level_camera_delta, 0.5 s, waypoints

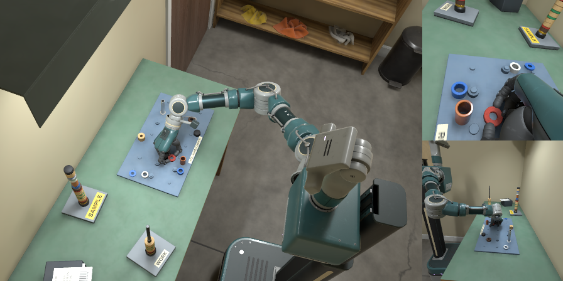R -23 1327 712, 25 94 -24, -71 1 -71, 14, tips 18 25 106, 17 66 107, 6 44 71, -10 40 64, -21 39 58. Camera 1332, 8 85 52, 100 -10 0

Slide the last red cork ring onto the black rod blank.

R499467497500504500486t499502500i501496499m500500494r500500494l500501495
